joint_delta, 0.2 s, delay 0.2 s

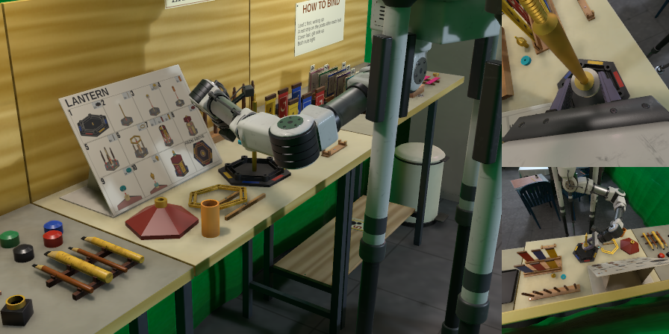R joints -107 75 93 113 -119 -81 -103, 560 185 94, 12 -70 -70, -99 -17 0, 47. Torso joints 676. Base. Camera -784 1062 677, 78 -50 -38, -54 -84 0

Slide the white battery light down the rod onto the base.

R498475536484534514525490
